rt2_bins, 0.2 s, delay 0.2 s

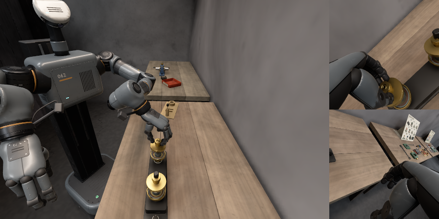R 531 -347 199, 0 0 -100, 90 -43 0, 62, tips 17 7 124, 27 86 125, 6 86 125, -13 40 67. L 636 -15 145, 1 0 -100, -92 -40 -1, 25, tips 17 -25 123, 25 -66 124, 6 -66 124, -13 -41 67. Base. Camera 890 -379 564, -45 72 -52, 84 54 2

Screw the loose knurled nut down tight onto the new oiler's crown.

0 128 128 128 128 128 128 89 128 128 128 128 128 128 128 128 128 128 128 128 129 128 128 128 128 49 243 128 123 127 128 130 127 128 131 127 128 128 127 128 128 128
